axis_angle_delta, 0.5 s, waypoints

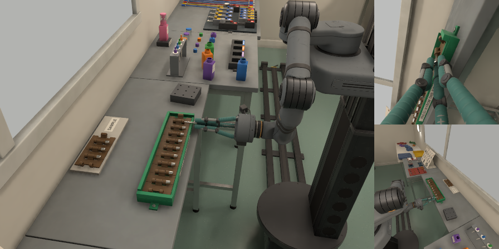R 509 201 31, 100 3 1, 3 -87 -49, 10. Base. Camera 380 1144 721, 14 -79 -59, -98 -18 0

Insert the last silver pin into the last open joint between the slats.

position: 0.8 0.1 0.0; rotation: -0.06 -0.17 0.98 0.3; gripper: 0.0
